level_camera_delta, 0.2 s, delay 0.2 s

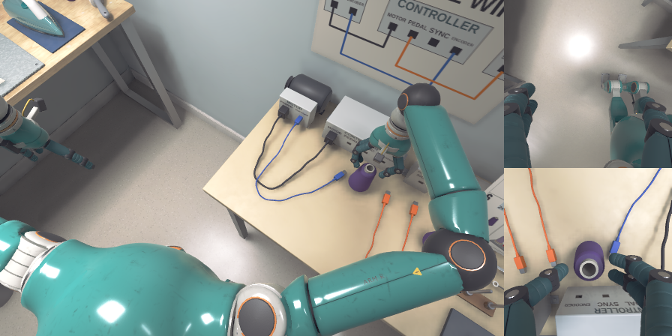R 285 685 318, -10 98 -15, -81 1 59, 50, tips 0 -34 145, 12 34 146, -12 34 146. L -494 560 302, 0 100 0, 97 0 -24, 126, tips 0 75 145, 12 -74 147, -12 -74 147. Base. Camera 807, -5 90 43, 100 6 0

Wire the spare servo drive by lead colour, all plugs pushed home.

R500523500501500500505t500497501i500501501m500502501 L500500500 B500500500
